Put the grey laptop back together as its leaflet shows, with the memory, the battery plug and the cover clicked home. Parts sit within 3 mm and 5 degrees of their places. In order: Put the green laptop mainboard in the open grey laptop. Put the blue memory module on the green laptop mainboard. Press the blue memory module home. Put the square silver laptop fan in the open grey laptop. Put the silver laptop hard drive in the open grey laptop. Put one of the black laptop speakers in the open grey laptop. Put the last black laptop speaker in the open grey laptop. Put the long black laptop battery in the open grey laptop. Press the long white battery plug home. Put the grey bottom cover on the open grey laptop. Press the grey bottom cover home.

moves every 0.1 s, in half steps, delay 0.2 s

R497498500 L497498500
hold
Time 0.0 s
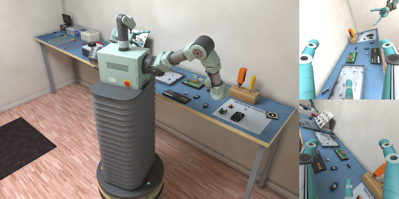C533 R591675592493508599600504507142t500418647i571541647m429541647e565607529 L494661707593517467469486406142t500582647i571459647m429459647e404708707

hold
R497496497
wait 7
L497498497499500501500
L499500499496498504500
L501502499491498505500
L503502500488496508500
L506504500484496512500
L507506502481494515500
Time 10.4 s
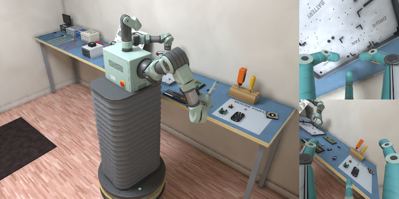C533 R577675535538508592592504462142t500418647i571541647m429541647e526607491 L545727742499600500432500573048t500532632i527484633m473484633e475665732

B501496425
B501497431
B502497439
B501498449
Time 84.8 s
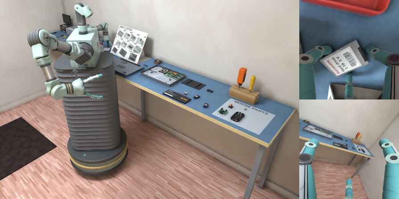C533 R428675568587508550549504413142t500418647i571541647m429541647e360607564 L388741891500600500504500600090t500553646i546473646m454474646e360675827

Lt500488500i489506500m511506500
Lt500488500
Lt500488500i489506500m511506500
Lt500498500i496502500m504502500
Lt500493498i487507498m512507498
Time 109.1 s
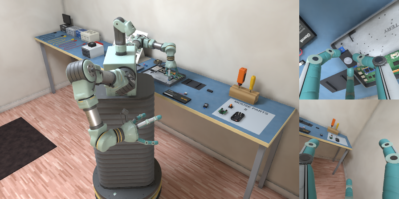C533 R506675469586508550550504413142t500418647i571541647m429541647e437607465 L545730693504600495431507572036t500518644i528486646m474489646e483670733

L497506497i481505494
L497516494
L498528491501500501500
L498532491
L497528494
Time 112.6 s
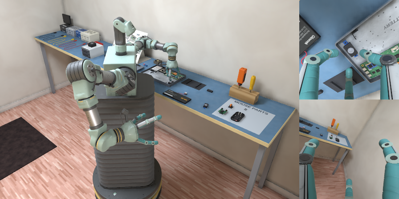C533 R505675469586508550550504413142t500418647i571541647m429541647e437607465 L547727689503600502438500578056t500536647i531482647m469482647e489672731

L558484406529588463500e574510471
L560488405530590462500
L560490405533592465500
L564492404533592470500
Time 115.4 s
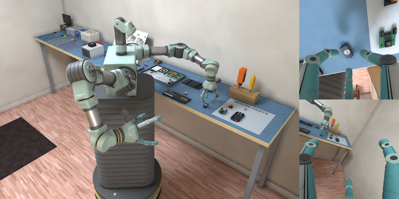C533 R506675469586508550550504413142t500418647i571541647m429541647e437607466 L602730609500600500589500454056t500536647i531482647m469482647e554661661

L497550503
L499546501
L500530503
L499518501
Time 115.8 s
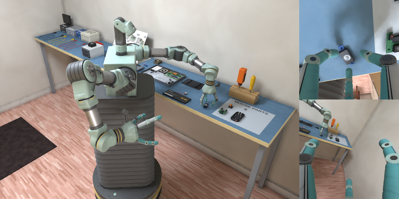C533 R506675469586508550550504413142t500418647i571541647m429541647e437607466 L602738609500600500589500454056t500536647i531482647m469482647e554666660

hold
hold
hold
Lt500492500i492504500m507505500
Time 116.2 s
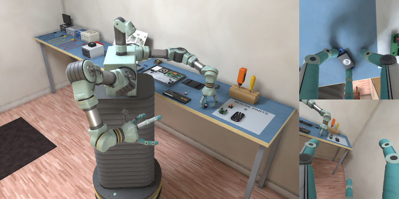C533 R505675469586508550550504413142t500418647i571541647m429541647e437607466 L602741609500600500589500454056t500536647i531482647m469482647e554668659

Lt500488500i489506500m510507500
Lt500488500i489506500m511507500
Lt500488500i500500499m500500499
Lt500488500
Lt500500499i493504497m507503497
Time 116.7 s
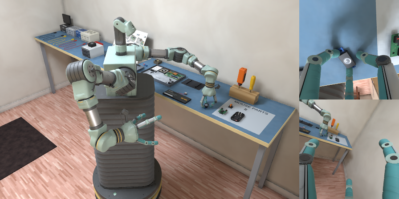C533 R505675469586508550550504413142t500418647i571541647m429541647e437607466 L602741609500600500589500454044t500525647i529484648m472485648e554668659

Lt500500498i488507497m512506497
Lt500498497i483510495m517509495
L497498503t500494497i481510494m518509494
L499494501
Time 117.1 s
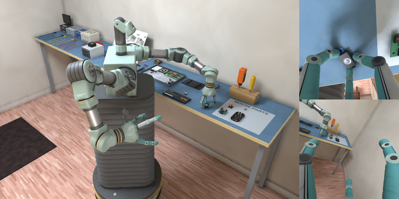C533 R506675469586508550550504413142t500418647i571541647m429541647e437607466 L602741609500600500589500454039t500519646i529485647m473486646e554668659

L499482501m518505494
L499464501
L499446501i482506494
L497434503
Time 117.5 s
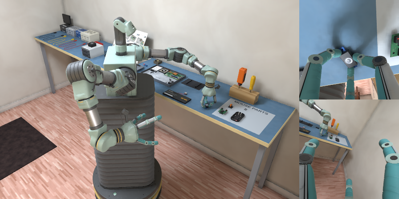C533 R506675469586508550550504413142t500418647i571541647m429541647e437607466 L602741609500600500589500454036t500518645i528488647m473490646e554668659

L496438501
L497448503
L499466501
hold
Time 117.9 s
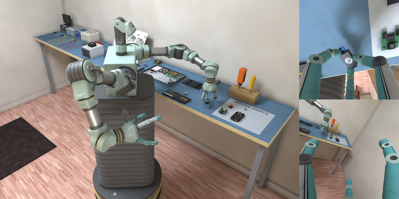C533 R505675469586508550550504413142t500418647i571541647m429541647e437607466 L602731609500600500589500454036t500518645i528488647m473489646e554662661

hold
hold
hold
L496498501
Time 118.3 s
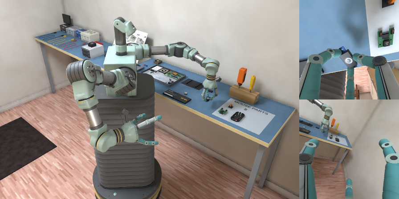C533 R506675469586508550550504413142t500418647i571541647m429541647e437607466 L602727609500600500589500454036t500518645i528488647m473489646e554659661

L490496509500500497500i481505494
L476492524500502494500
L455488552499504490500
L431484579498506483500m519504494
L413484604500506476500
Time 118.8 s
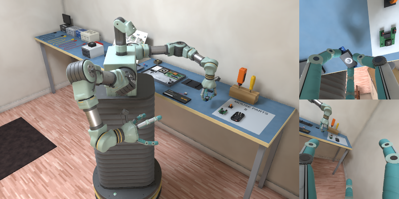C533 R506675469586508550550504413142t500418647i571541647m429541647e437607466 L600727611502600500589498454036t500518645i528487647m473490646e554659663

L397484618501508472500e423496659
L391486624504508472500
L387488625507508475500i481505493
L387492625511508479500
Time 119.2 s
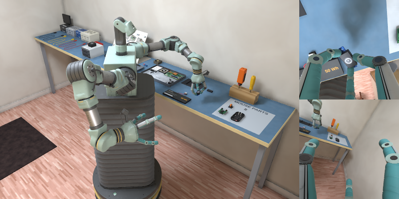C533 R505675469586508550550504413142t500418647i571541647m429541647e437607466 L586724629517599500585485450036t500518645i528487647m474489647e545657687

L388494624513508485500
L389496625517508492500
L391496627517506501500
L392496628515506511500
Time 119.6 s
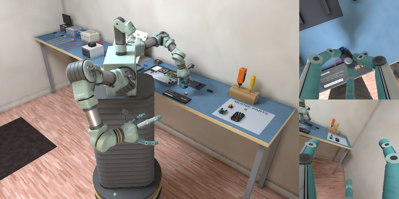C533 R505675469586508550550504413142t500418647i571541647m429541647e437607465 L567723651530595505581478445036t500518645i528487647m473489647e527656711

L392498628513506520500
L394500627510506526500t500496498i480505493
L394502627509506530500
L394502627506506527500m519504493
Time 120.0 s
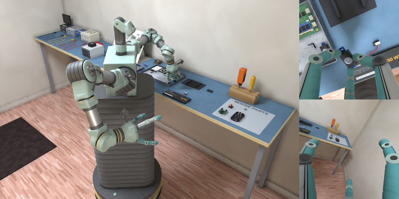C533 R505675469586508550550504413142t500418647i571541647m429541647e437607465 L549723674524596512579488440036t500518645i528487647m473489647e504654726

L394504627504508526500
L394504627503508521500
L392508625503508519500
L394510627499508517500e341536488
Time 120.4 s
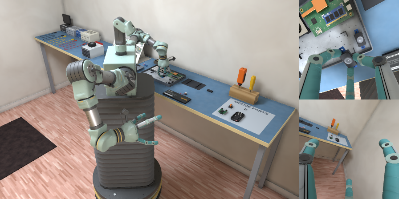C533 R505675469586508550550504413142t500418647i571541647m429541647e437607465 L530724696509598515578502437036t500518644i528487647m473489647e477657734

L394512627496508517500e351530479
L397516624492508515500e368524471
L400520619489508515500e392508471
L412520605490508512500m520503493e419502474
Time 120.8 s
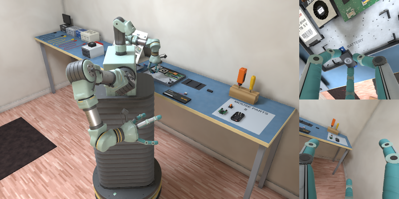C533 R505675470586508550550504413142t500418647i571541647m429541647e438607465 L511726719500599513574509433036t500518644i528487647m473489647e448663734

L433518580492506510500
L456510553t500497499
L480506526500502503500
hold
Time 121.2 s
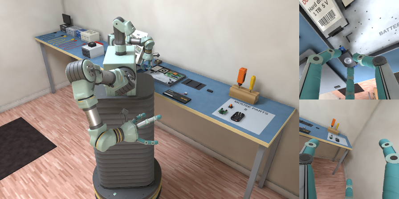C533 R505675470586508550550504413142t500418647i571541647m429541647e438607465 L497730736493600507571510430036t500518644i528487647m474489647e432664729

hold
hold
L499498499
hold
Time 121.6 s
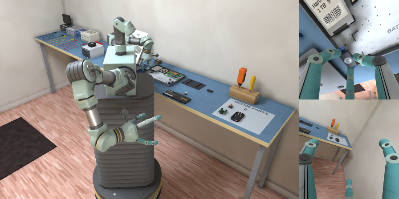C533 R505675470586508550550504413142t500418647i571541647m429541647e438607465 L495730738492599507570510430036t500518645i528487647m474489647e430664728

hold
L499506499
L497516497501500501500
L497526497501500504500
L499532496
L497530497i480504493
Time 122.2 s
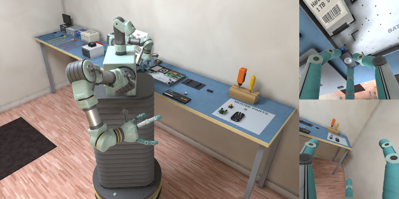C533 R505675470586508550550504413142t500418647i571541647m429541647e438607465 L495731738492599507570511430036t500518645i528487647m474489647e430664728

L499524499
L499514499
L500508500t500498499i484505495m515505495
Lt500499500i494501499m506501499
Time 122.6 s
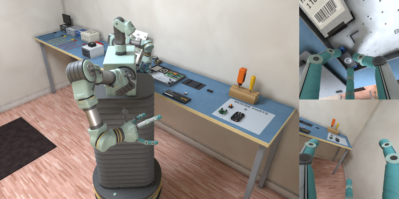C533 R505675470586508550550504413142t500418647i571541647m429541647e438607465 L494737737490599508570512430036t500518645i528487647m474489647e432664729

Lt500501500i501500500m499500500
Lt500502500i502499500m499498500
Lt500503500i502498500m498498500
Lt500504500i503497500m497498500
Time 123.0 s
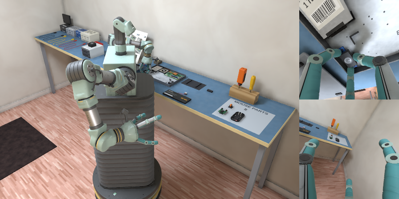C533 R505675470586508550550504413142t500418647i571541647m429541647e438607465 L495738738490599508570512430038t500519645i529487647m472489647e432664729

L500498500501498501500t500511501i504495500m496495500
Lt500511501i502497499m498496499
Lt500509501i498499499m501497499
L499498499500500500500t500508502i496500500
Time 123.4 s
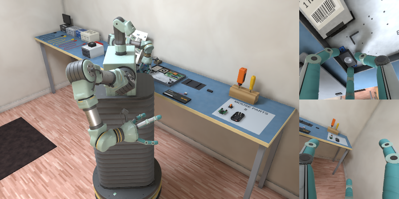C533 R505675470586508550550504413142t500418647i571541647m429541647e438607465 L494738738490599508570512430047t500524645i532484647m469486647e432664729

Lt500508502i497500500m502498500
L499494499t500508502e496504498
L499486499499500499500t500508502e492504497
L499470501495500494500e479506492
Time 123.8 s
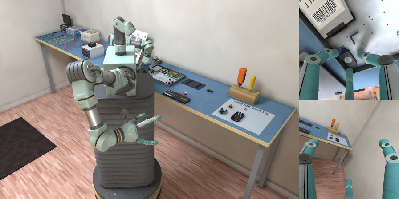C533 R505675469586508550550504413142t500418647i571541647m429541647e438607465 L495738737490599508571513430051t500531646i530483647m470484646e432664729

L499452501491500487500t500501500
L499448501488500484500t500497499
L497454500488500484500t500496499
L497470500
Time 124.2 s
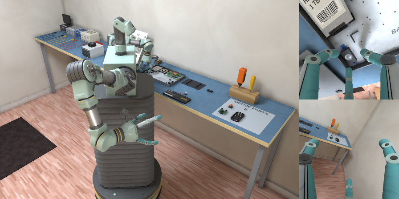C533 R505675470586508550550504413142t500418647i571541647m429541647e438607465 L495734738493600506571509430055t500538648i530483647m471483646e430665728

L499484501496500496500
hold
hold
hold
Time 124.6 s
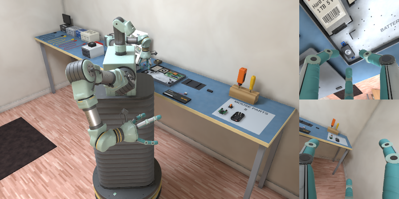C533 R505675469586508550550504413142t500418647i571541647m429541647e438607465 L494728737500600500571500430053t500535647i530483647m471483646e425665726

L509494481504500499500t500503500i503498500m496499500
L523490460507500496500t500512500i510494500m489494500
L547484424513500494500t500520500i517490500m482490500e526510511
L567480398516500491500t500521500i518489500m481489500e551512521
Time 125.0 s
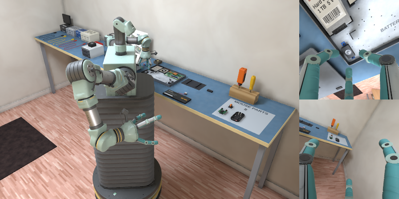C533 R505675470586508550550504413142t500418647i571541647m429541647e438607465 L495728737500600500571500430054t500535647i530483647m471482646e425665726

L582478374513500491500e586504532
L588482363506498492500e617490539
L592486357497498497500e647476542
L593490358493498498500
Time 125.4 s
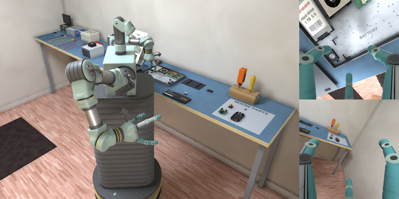C533 R505675470586508550550504413142t500418647i571541647m429541647e438607465 L505725722505599509571503430097t500557647i548472647m451472647e433666729

L593492358490500498500i501500500
L593494358490500498500
L592496357492498497500
L592500357493498495500e705450454
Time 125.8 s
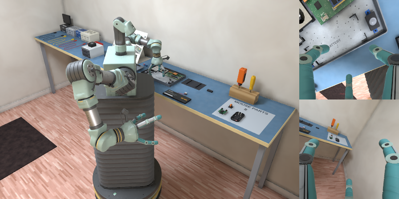C533 R505675470586508550550504413142t500418647i571541647m429541647e438607465 L521723697507599507572500430102t500559647i551470647m449470646e462660735

L592504357495498491500e694462440
L592504357495498491500
L592506357493498493500
L592512357493500498500
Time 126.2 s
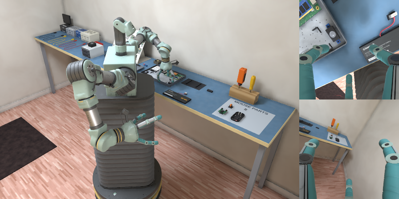C533 R506675469586508550550504413142t500418647i571541647m429541647e438608466 L537723672509600504572497431102t500559647i551471647m449470646e498651729

L588518365494500508500
L582518374495500515500
L564518401496498517500
L544514430498500513500
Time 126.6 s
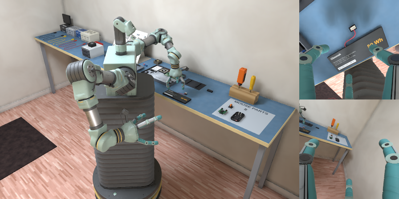C533 R506675469586508550550504413142t500418647i571541647m429541647e437607465 L554725646510600501572494431102t500559647i551471647m449470646e527651711

L523508466498500507500
L508502488
hold
hold
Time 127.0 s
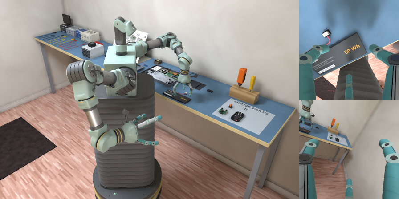C533 R506675469586508550550504413142t500418647i571541647m429541647e437607465 L563729631500600500573500432102t500559647i551471647m449470646e539654696

L499498501500500500500
L499498501
hold
L498506504
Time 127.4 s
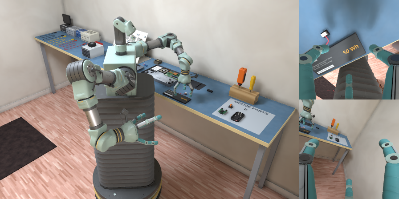C533 R505675469586508550550504413142t500418647i571541647m429541647e437607465 L563729631500600500573500432102t500559647i551471647m449470646e540654696

L498518504
L498536504
L498550504
L500552503
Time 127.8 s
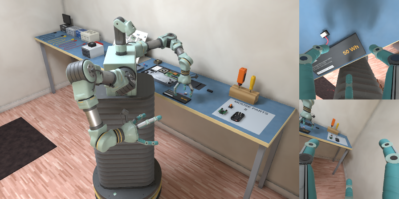C533 R506675469586508550550504413142t500418647i571541647m429541647e437607465 L563730631500600500573500432102t500559647i551471647m449470646e540655696

L500548503
L500532503
L497518503
hold
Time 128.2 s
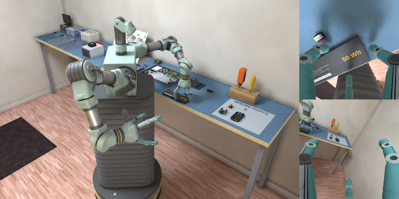C533 R506675469586508550550504413142t500418647i571541647m429541647e437607465 L564739632500600500573500432102t500559647i551471647m449470646e540660695

L499500501
hold
Lt500491500i493504500m508505500
Lt500488500i490506500m511506500
Lt500489500i490506500m511506500
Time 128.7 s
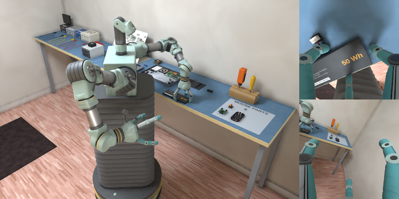C533 R505675469586508550550504413142t500418647i571541647m429541647e437607465 L564741632500600500573500432102t500559647i551471647m449470646e540662695

Lt500499500i492505500m500501500
Lt500499500i491505499m510506499
Lt500490499i481511497m521512497
Lt500481497i473515494m529516493
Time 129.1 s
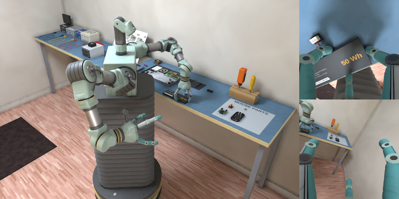C533 R506675469586508550550504413142t500418647i571541647m429541647e437607465 L564741632500600500573500432086t500551647i544475647m455474647e540662695

Lm528514493
L499496501i474513494
L499490501
L499478501
L499458501
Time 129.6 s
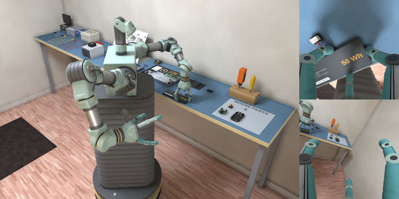C533 R506675469586508550550504413142t500418647i571541647m429541647e437607465 L564741632500600500573500432083t500550647i543477647m457477646e540662695

L496440501
L496422501
L497414503
L499414501
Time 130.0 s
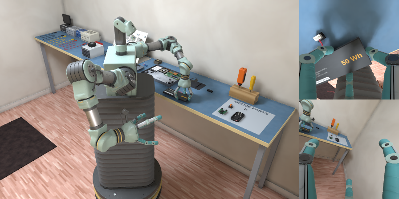C533 R506675469586508550550504413142t500418647i571541647m429541647e437607465 L564736632500600500573499432082t500549646i543477647m457477647e540659696

L499426501
L499442501
L499462501
Li473512493
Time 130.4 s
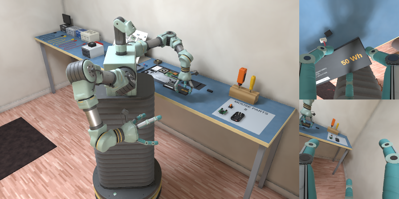C533 R505675469586508550550504413142t500418647i571541647m429541647e437607465 L563722632501600500573499432082t500549646i543477647m457477647e539650697

hold
L499496501501500501500
hold
hold
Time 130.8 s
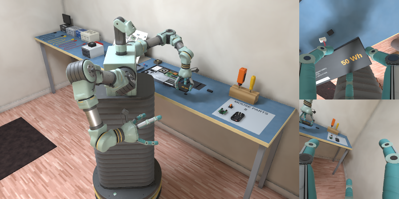C533 R506675469586508550550504413142t500418647i571541647m429541647e437607465 L564718632500600500573499432082t500549646i543477647m457477647e538648697

L491492514
L484486530
L473480560
L462478583501498501500
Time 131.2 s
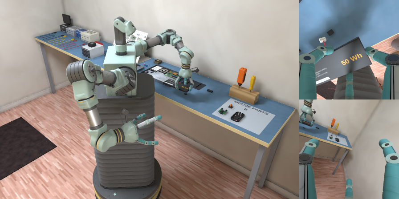C533 R506675469586508550550504413142t500418647i571541647m429541647e437607465 L563718632500600500573500432082t500549646i543477647m457477647e538647697

L454480604
L449482614e408486584
L449488617501500501500
L448492618m528512493
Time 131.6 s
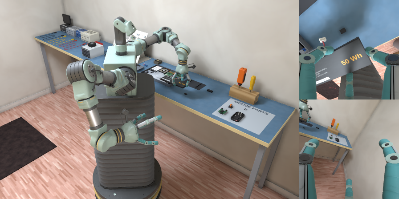C533 R506675469586508550550504413142t500418647i571541647m429541647e437607465 L558715644500600500573500432082t500549646i543477647m457477646e529646708

L448498618
L448502618
L446506616503500503500
L448510615
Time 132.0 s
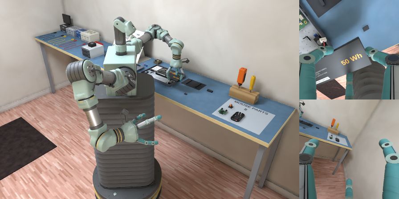C533 R505675469586508550550504413142t500418647i571541647m429541647e437607465 L550714665500600500573500432082t500549646i543477647m457476647e510646722

L448518615
L451524612
L453532605
L459536594
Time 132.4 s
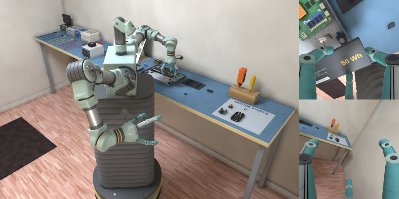C533 R505675469586508550550504413142t500418647i571541647m429541647e437607465 L541716685499600501573501432082t500549646i543477647m457476647e489650732

L467534571t500484498i473511494
L478526550
L488512525
hold
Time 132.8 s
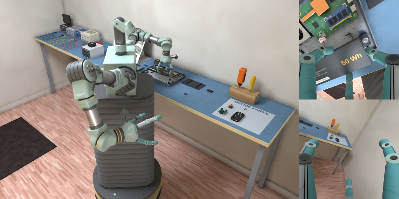C533 R505675470586508550550504413142t500418647i571541647m429541647e438607465 L534723703499600500573501432082t500549646i543477647m457476647e473657735

hold
L499496499
hold
hold
